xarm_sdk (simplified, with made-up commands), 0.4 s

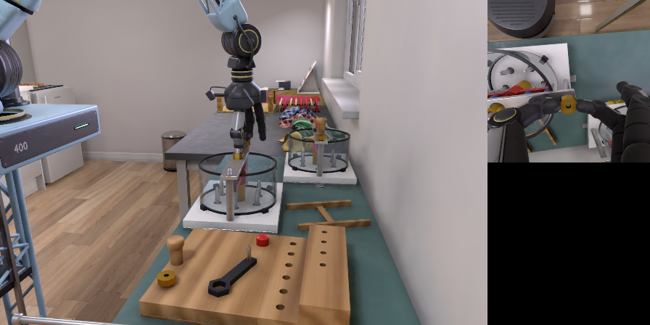R 542 343 142, 1 7 -100, 9 99 7, 22, tips 0 -24 157, 30 94 176, 0 21 159, -30 94 176. Camera 731 -689 406, -18 94 -29, 98 18 -1
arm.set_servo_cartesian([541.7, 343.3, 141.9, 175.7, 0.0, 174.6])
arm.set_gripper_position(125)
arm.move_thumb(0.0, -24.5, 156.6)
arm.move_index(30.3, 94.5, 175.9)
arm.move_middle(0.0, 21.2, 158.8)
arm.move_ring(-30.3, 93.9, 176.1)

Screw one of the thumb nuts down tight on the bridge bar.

arm.set_servo_cartesian([542.0, 343.5, 141.7, 175.7, -0.1, 150.6])
arm.set_gripper_position(44)
arm.move_thumb(0.0, -8.7, 149.6)
arm.move_index(30.3, 94.5, 175.8)
arm.move_middle(0.0, -4.0, 144.9)
arm.move_ring(-30.3, 94.0, 176.0)
